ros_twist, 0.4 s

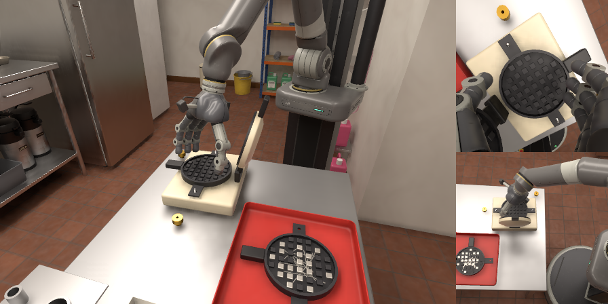R 641 -63 118, 27 -4 -96, -20 -98 -1, 118, tips 0 -75 176, 30 67 178, 0 66 178, -30 67 178. Base. Camera 1097 368 497, -69 -51 -51, -60 80 0

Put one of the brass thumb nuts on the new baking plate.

twist: {linear: {x: 0.054, y: 0.009, z: 0.003}, angular: {x: -0.13, y: -0.17, z: 0.28}}
gripper: {position: 0.086}
thumb: {thumb_x: 0.000, thumb_y: 0.025, thumb_z: -0.001}
index: {index_x: 0.000, index_y: -0.036, index_z: 0.000}
middle: {middle_x: 0.000, middle_y: -0.039, middle_z: 0.000}
ring: {ring_x: 0.000, ring_y: -0.036, ring_z: 0.000}
cmd_vel: {linear: {x: 0.000, y: 0.000}, angular: {z: 0.000}}
